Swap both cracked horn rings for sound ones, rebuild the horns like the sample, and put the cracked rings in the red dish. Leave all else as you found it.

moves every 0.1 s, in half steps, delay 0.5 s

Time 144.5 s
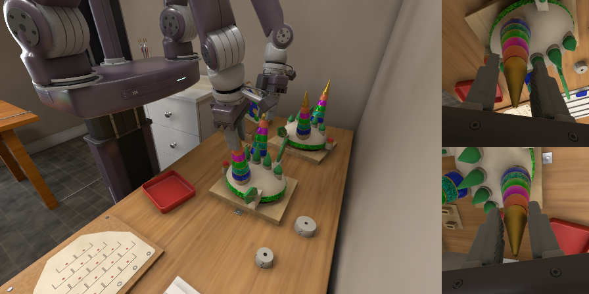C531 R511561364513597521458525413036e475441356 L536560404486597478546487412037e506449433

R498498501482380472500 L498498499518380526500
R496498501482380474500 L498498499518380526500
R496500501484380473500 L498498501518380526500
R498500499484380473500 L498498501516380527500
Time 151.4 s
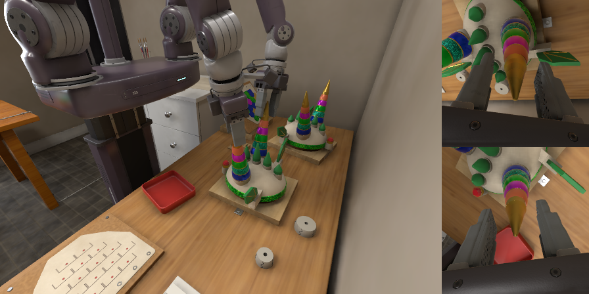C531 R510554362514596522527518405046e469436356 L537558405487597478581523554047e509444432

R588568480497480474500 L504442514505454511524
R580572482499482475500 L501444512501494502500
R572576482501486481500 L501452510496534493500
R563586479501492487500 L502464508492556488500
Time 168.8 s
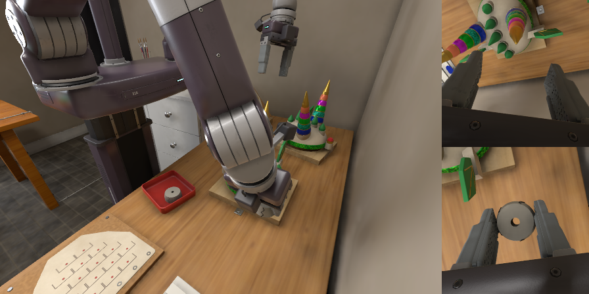C531 R522573326526589538583499444042e476463326 L541528411487597478589522540071e496429440

R409528568501456502500
R409530568501456502500
R411530568500456500500
R411528568500456500500
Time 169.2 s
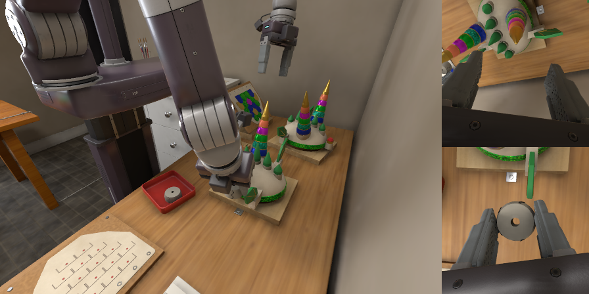C531 R505575340514588545596500471042e475460329 L541528411487597478589522540071e496429440

R410528566500456500500
R410528566498456501500
R412528565498456501500
R412528565500456500500e525534562 Le500502500
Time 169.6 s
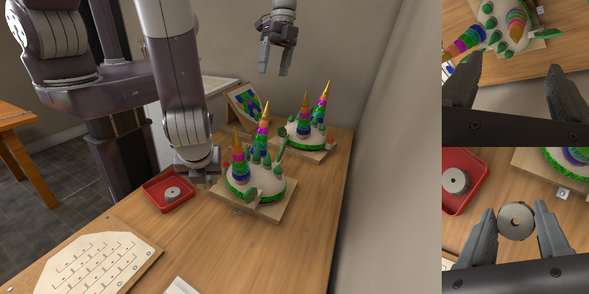C531 R487581354498588547600500504042e476462333 L541528411487597478589521540071e496429440

R414528565502458499500e519536571 Le500504500
R419524559500460500500
R440518545499468498500
R460510529501480498500
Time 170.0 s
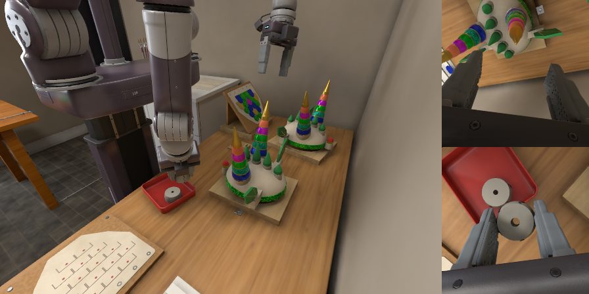C531 R468588368484588544594500535042e479467342 L541528411487597478589521540071e497429440

R479504514502490499500
hold
hold
hold
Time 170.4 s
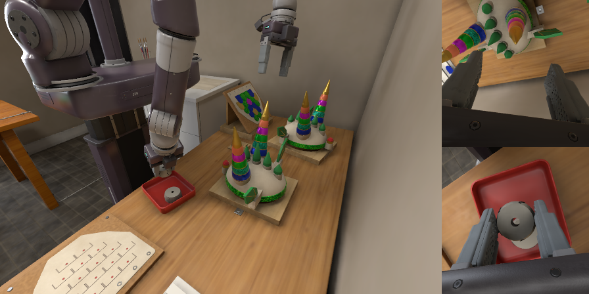C531 R451593381470588536579501562042e481474357 L541528411487597478589522540071e496429440

R498516501
R498534501
R499558498
R501572498
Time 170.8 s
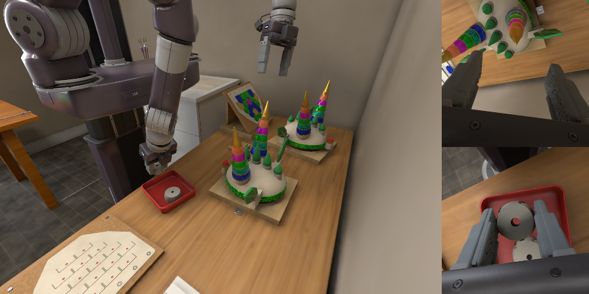C531 R445595385467588533572500570042e479476364 L541528412487597478589522540071e496429440

R499570498499502498500
R500554500
R500536500
R500520500
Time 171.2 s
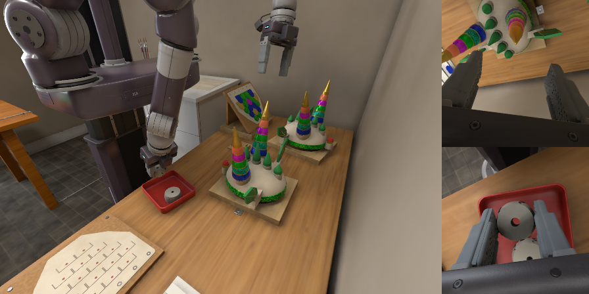C531 R445598385467588534572500569042e480480364 L541528411487597478589521540071e496429440

R499508498
R499508498500500500510
hold
hold
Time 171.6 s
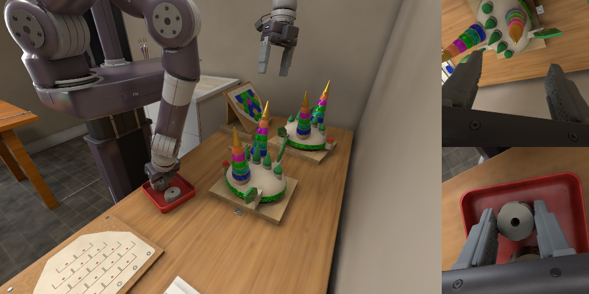C531 R446612385467588534572500569042e480494363 L541528411487597478589522540071e496429440

hold
hold
R498500501
hold
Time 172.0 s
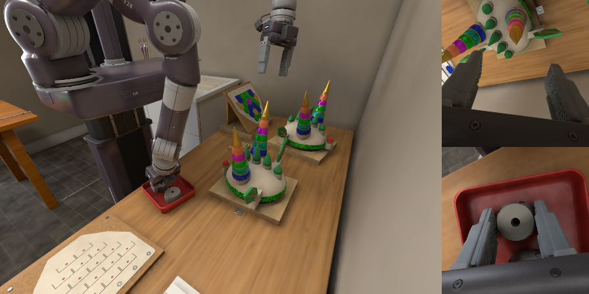C531 R446615385467588534573500569052e481496363 L541528412487597478589522540071e496429440

hold
R498490501
R498474501
R498446501
R496426501
R496416501
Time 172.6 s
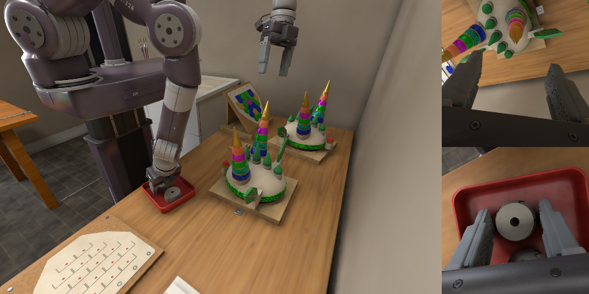C531 R446615385467588534573501569052e481496363 L541528411487597478589522540071e496429440

R496418501500500500518
R496436499
R494458500e504462499 Le500502500
R496480501
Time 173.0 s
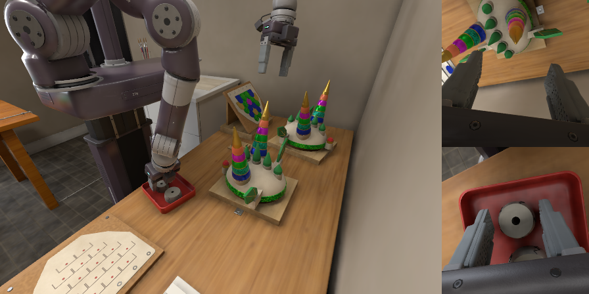C531 R446610385468588534573500569052e480491363 L541528411487597478589522540071e496429440

hold
R498498501
hold
hold
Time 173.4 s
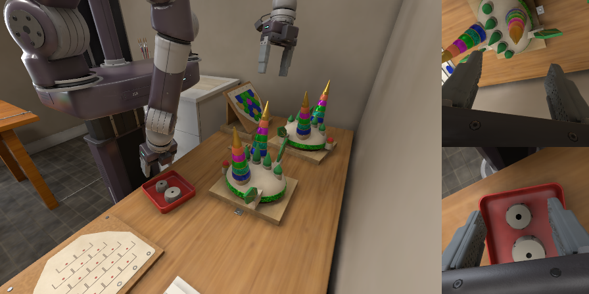C531 R446594385468589534573500569070e478475364 L541528411487597478589522540071e496429440

hold
hold
hold
hold
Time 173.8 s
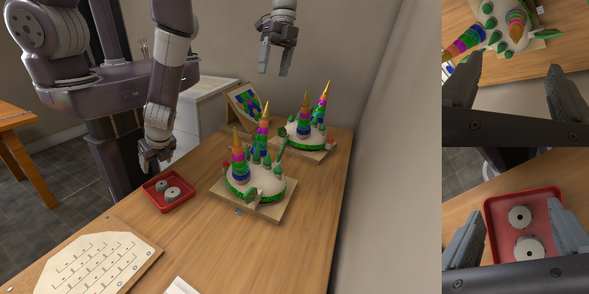C531 R446591385468588534573500569070e479472364 L541528411487597478589522540071e496430440

hold
hold
hold
hold
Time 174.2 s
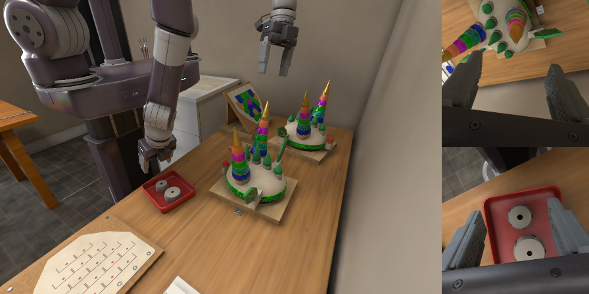C531 R446591385468588534573500569070e479472363 L541528411487597478589522540071e496430440

hold
hold
hold
hold
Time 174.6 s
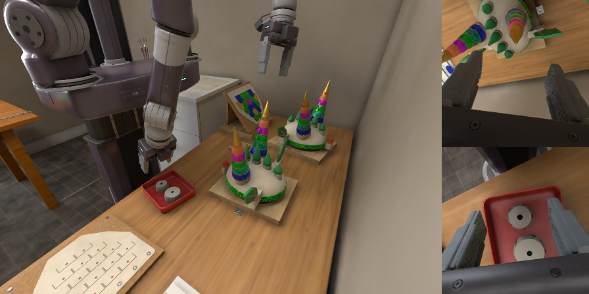C531 R446591385468588534573500569070e479472363 L541528411487597478589522540071e496430440

done
